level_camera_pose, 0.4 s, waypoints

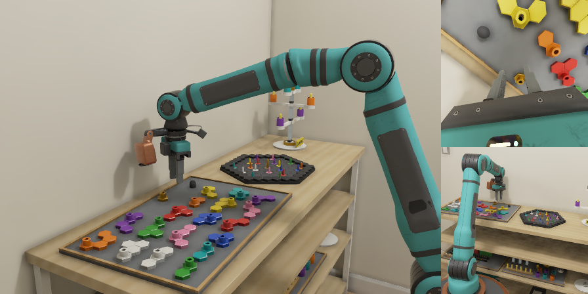R -136 438 1259, 0 100 0, 53 0 -85, 36. Camera 511, 0 26 97, 100 0 0
R466610565500600500553500415036

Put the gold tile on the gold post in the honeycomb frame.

R456610557500600500569500428036
